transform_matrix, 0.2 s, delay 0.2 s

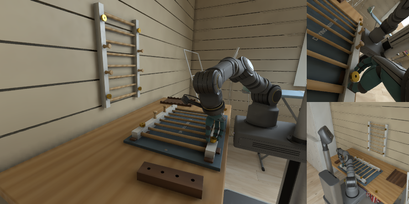R 251 412 61, 6 12 -99, -42 -90 -13, 36, tips 13 15 104, 20 64 105, 5 64 106. Base. Camera 207 930 309, 46 -85 -24, -88 -47 0
matrix: 0.903 -0.425 0.057 0.251 -0.429 -0.896 0.116 0.412 0.002 -0.129 -0.992 0.061; gripper: 0.036; thumb: 0.013 0.015 0.104; index: 0.020 0.064 0.105; middle: 0.005 0.064 0.106
base: 0.000 0.000 0.000

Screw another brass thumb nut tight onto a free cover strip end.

matrix: 0.907 -0.416 0.056 0.250 -0.420 -0.900 0.117 0.412 0.002 -0.129 -0.992 0.061; gripper: 0.030; thumb: 0.013 0.019 0.104; index: 0.020 0.061 0.105; middle: 0.005 0.059 0.106
